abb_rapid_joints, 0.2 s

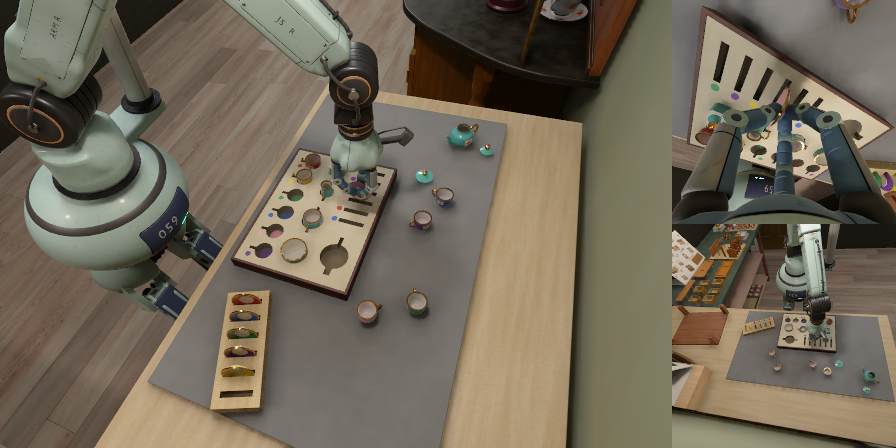R joints -17 31 102 -3 41 109, 463 146 86, -1 0 -100, 0 -100 0, 1, tips 0 -10 146, 6 5 145, -6 5 145. Torso joints 280. Base. Camera 660 -344 682, -28 53 -80, 93 36 -8
MoveAbsJ [-17.0,30.8,101.9,-3.4,40.9,109.5], vmax, fine, tool0;
g_MoveTo 1.1;
Set_thumb [0.0,-10.3,146.2];
Set_index [6.1,4.7,145.3];
Set_middle [-6.0,4.7,145.3];
Set_torso [280.4];
Set_base [0.0,0.0,0.0];

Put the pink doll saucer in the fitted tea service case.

MoveAbsJ [-16.1,30.8,102.5,-1.0,39.4,106.8], vmax, fine, tool0;
g_MoveTo 0.0;
Set_thumb [0.0,0.3,140.4];
Set_index [-4.5,-3.0,138.3];
Set_middle [4.1,-3.1,138.3];
